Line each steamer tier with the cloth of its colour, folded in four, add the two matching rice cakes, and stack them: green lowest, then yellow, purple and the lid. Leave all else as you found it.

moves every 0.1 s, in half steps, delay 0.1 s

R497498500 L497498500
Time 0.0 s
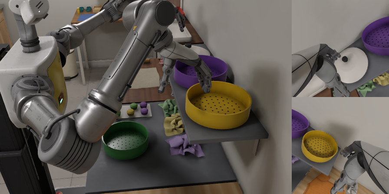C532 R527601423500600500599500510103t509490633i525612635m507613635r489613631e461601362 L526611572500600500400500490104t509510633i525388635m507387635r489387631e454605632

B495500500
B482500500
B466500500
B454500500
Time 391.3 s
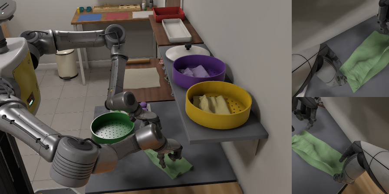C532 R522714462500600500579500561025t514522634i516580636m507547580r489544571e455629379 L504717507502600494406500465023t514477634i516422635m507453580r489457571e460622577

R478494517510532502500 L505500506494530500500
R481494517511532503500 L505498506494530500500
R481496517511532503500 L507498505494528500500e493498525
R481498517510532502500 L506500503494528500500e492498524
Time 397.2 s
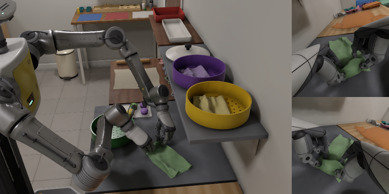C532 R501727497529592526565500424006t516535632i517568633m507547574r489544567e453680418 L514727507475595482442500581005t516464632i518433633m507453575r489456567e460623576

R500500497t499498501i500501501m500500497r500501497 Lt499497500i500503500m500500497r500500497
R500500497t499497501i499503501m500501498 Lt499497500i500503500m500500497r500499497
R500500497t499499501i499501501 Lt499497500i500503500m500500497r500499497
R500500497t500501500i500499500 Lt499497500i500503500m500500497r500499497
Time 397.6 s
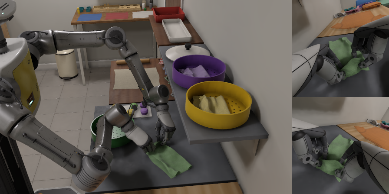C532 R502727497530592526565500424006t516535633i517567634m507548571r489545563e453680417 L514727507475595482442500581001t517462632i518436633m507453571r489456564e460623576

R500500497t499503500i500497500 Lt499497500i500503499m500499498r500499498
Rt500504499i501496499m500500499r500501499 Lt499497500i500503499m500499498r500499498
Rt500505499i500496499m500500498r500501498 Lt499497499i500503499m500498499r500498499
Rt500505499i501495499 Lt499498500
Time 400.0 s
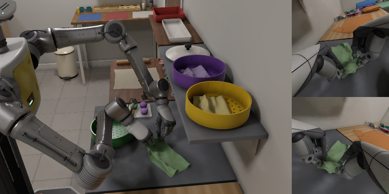C532 R502718496529592526565500424000t517541633i518560635m507548570r489545562e455677416 L514718506475595482442500581000t517457633i518441634m507451568r489453560e460615577

Lt500490497
Lt500490497
L496498498t500490497
Lt500490496
Lt500490496
Lt500490496
Lt500490497
R496490496496496498500 L494490497499496499500t500490497
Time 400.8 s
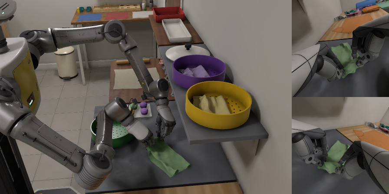C532 R503718495529592526565500424000t517541633i518560634m507548570r489545562e455677416 L514718506475595482442500581000t518456633i518441634m507451568r489453560e460615577

R492476488493488495500 L490476492495490494500t500490496
R489464485492484494500e514472477 L486464491492486491500t500490496
R489460488489482494500e517466477 L482460492492484491500t500490496
R491456490489480494500 L482458495492482494500t500490497
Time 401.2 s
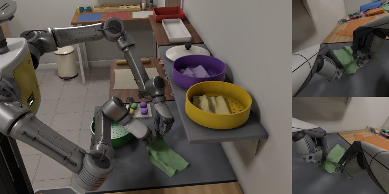C532 R501713493530592524571494430000t517541633i518560634m507548570r489545562e456674413 L513713504480595477436506576000t518456633i518441634m507451568r489453560e458614583

R490454492493480495500 L483456499493482495500t500490497
R490452495496480496500 L482452500495482494500t500490497
R489450494497482494500e510464475 L477450502495480494500t500490496
R489446494497482494500 L477446505495480494500t500490496i501511496
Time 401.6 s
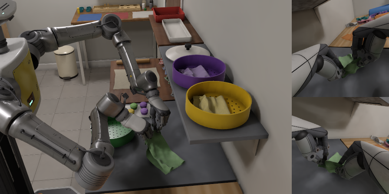C532 R500704492530592523580488442000t517541633i518560634m507548570r489545562e458667408 L510704504488595470427512567000t518456633i518440634m507451568r489453560e453614595

R489442497496482496500 L477444505496482496500t500490496
R487442498496478496500 L474440504496480496500t501490496
R486436502497474494500e509454471 L471436507496474496500t501490496i502511496e473488535
R484432503499470496500e509448471 L467434511499472496500t501490496e479482533
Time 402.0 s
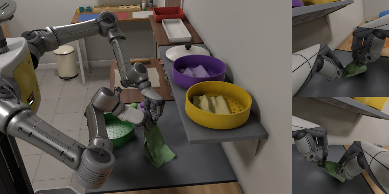C532 R497692491530592526588484455000t517541633i518560634m507548570r489545562e460660403 L505692505496594466418516554000t518456633i518441634m507451568r489453560e447614606

R483428508499470496500e509446471 L464428514499470496500t501490496e476474530
R480430510499470496500 L462430518497470497500t501490496e474474528
R481430512499470496500 L464432519497470497500t501490497e478472523
R482436513499472499500 L464438517500472497500t501490497e482468519
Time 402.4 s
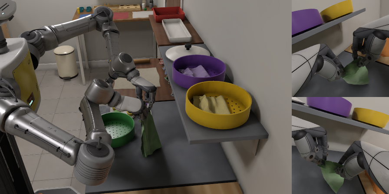C532 R494677493527591531595480475000t517541633i518560634m507548570r489545562e462649397 L499677508507593465408520535000t517456633i518441634m507451568r489453560e442610613

R484442512499474499500 L467444514500476497500t501490497e487464506
R485446511500476500500 L470448514500478500500t501490496
R485448511500476500500 L470450514501478501500t501490496
R484450512501478499500 L468452513501478501500t501490496
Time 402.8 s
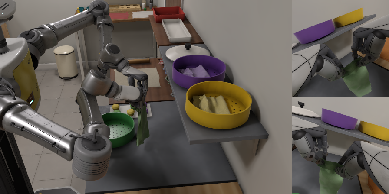C532 R491665496522591534598479493000t517541633i518560634m507548570r489545562e462639393 L492665512514593466404521517000t518456633i518441634m507451568r489453560e438603616

R485454513501478499500 L468456513501478501500t501490496
R485456513501478501500 L471458513503478500500t501490496
R485460513501476501500 L474462513501478499500t501490497
R487470512500482500500 L478472509500482500500t501490497
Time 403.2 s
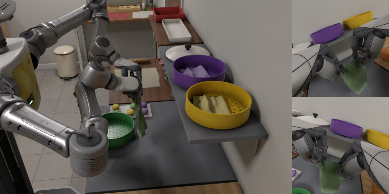C532 R488656499516591538597479509000t517541633i518560634m507548570r489545562e462632390 L487656515520593470402521501000t518456633i518441634m507451568r489453560e436595616

L487486504t501490497
R497496503500498500500 Lt501490496
Lt501490496
Lt501490496
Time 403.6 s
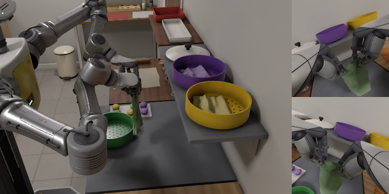C532 R487654500514591538597479515000t517541633i518560634m507548570r489545562e462629389 L485654516521593471402521495000t518456633i518441635m507451568r489453560e435593616

Lt501490496
L497498500t501490496
Lt501489496i502511496
R497500500 Lt501489497
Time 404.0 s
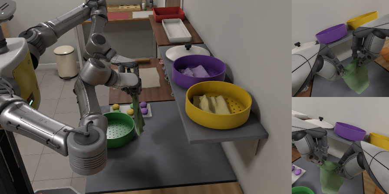C532 R487654500514591539597479515000t517541633i518560634m507548570r489545562e462629389 L485654516521593471402521496000t518456633i518441634m507451568r489453560e435593615

Lt501489497
Lt501490497
Lt501489496i502512496
Lt501489496
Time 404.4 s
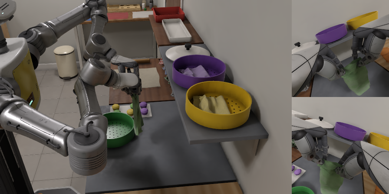C532 R487654500514591539597479515000t517541633i518560634m507548570r489545562e462630389 L485654516521593471402521496000t518456633i518440635m507451568r489453560e435593616

Lt501489496
Lt501489496i501513495
Lt501489496
Lt501489496 B494502500
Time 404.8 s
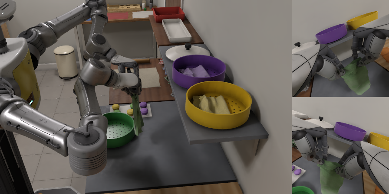C532 R487654500514591539597479515000t517541633i518560634m507548570r489545562e462630389 L485654516521593471402521496000t518456633i518441635m507451568r489453560e435593616

Lt501489496 B483506500
Lt501489496 B471510500
Lt501489496 B460514500
Lt501489496 B450517500
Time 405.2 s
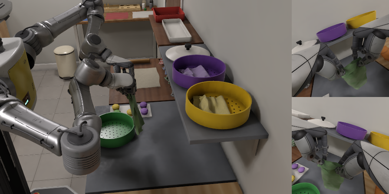C532 R479654502513591539597480515000t517541633i518560634m507548570r489545562e455629391 L477654518521593471402520496000t518456633i518441635m507451568r489453560e429592617

Lt501489496 B443520500
Lt501489496 B440521500
Lt501489496 B438522500
R501500501 Lt501488496 B439522500
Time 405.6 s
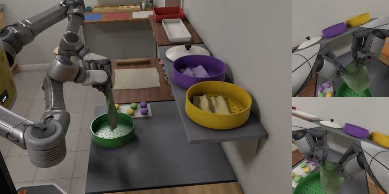C532 R453654508514591539597479515000t517541633i518560634m507548570r489545562e432629396 L451654524521593471402521496000t518456634i518441635m507451568r489453560e405592623

Lt501488496 B442521500
Lt501488496 B448518500
Lt501488496 B456515500
Lt501488496 B466511500
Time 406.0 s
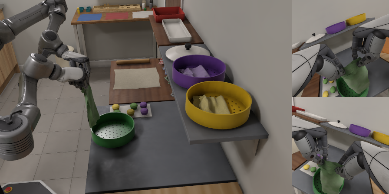C532 R429653514514591538597479515000t517541633i518560634m507548570r489545562e407630403 L427654530521593471402521496000t518456634i518441635m507451568r489453560e380593629

Lt501488496 B478508500
Lt501488496 B490504500
Lt501488495
Lt501488495
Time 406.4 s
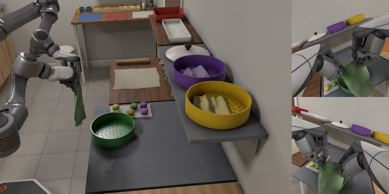C532 R421654516514591538597479515000t517541633i518560634m507548570r489545562e396630405 L419654532521593471402521496000t518456634i518440635m507451568r489453560e370593631

Lt501488495
Lt501488496
Lt501488496i502513495
Lt501488496
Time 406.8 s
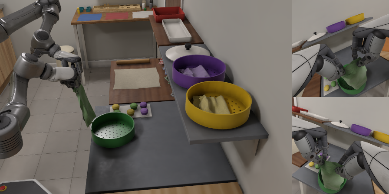C532 R421654516514591539597479515000t517541633i518560634m507548570r489545562e396630405 L419654531521593471402521496000t518456634i518441635m507451568r489453560e370593631

Lt501488496
Lt501488496
Lt501488496
Lt501488495
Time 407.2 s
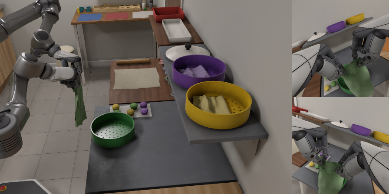C532 R421654516514591539597479515000t517541633i518560634m507548570r489545562e396630405 L420654532521593471402521496000t518456634i518441635m507451568r489453560e370593631

Lt501488495
Lt501488496
Lt501488496
Lt501488496
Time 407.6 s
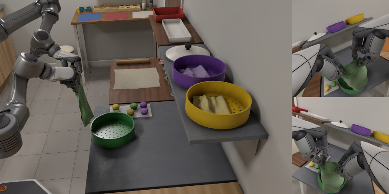C532 R421654516514591539597479515000t517541633i518560634m507548570r489545562e396629405 L419654532521593471402521496000t518456634i518441635m507451568r489453560e370593631

Lt501488495
Lt501488495
Lt501488496
Lt501488496
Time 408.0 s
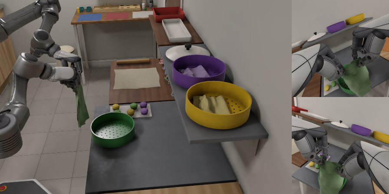C532 R421654516514591539597479515000t517541633i518560634m507548570r489545562e396629405 L419654532521593471402521496000t518456633i518441635m507451568r489453560e370593631

Lt501488496
Lt501488496
Lt501488496
Lt501488495
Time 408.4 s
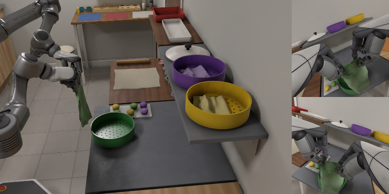C532 R421654516514591539597479515000t517541633i518560634m507548570r489545562e396629405 L419654532521593471402521496000t518456634i518441635m507451568r489453560e370593631

Lt501488495
Lt501488495
Lt501488496
Lt501488496
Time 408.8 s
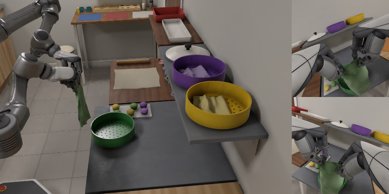C532 R421654516514591539597479515000t517541633i518560634m507548570r489545562e396629405 L419654532521593471402521496000t517456633i518441635m507451568r489453560e370593631

Lt501488496
Lt501488496
Lt501488496
Lt501488496
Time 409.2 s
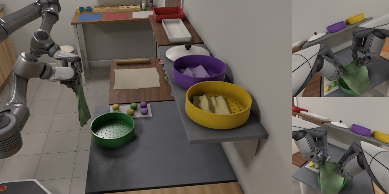C532 R421654516514591539597479515000t517541633i518560634m507548570r489545562e396629405 L419654532521593471402521496000t518456634i518441635m507451568r489453560e370593631

Lt501488495
Lt501488495
Lt501488496
Lt501488496
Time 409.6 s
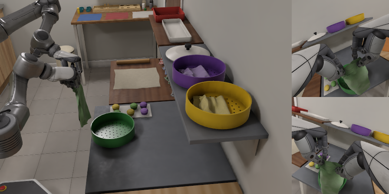C532 R421654516514591539597479515000t517541633i518560634m507548570r489545562e396629405 L419654532521593471402521496000t517456633i518441635m507451568r489453560e370593631

Lt501488496
R493506501501500501500 L493506501501500501500t501488496
R480528502501500504500 L482522500503500506500t501488496e503486489
R471548504502498509500 L473538503505498509500t501488496e506460473
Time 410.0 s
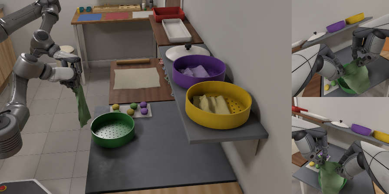C532 R420655516513591539597480515000t517541633i518560634m507548570r489545562e396630405 L419655532520594471402520496000t518456634i518441635m507451568r489453560e370593631

R474556502504498510500 L476546503505498509500t501488495e510468472
R482558500502500509500 L483550502505498509500t501488495e516502482
R490562501501500504500 L490558501t501488496e523534490
R497562503 L496560501t501488496e523548493
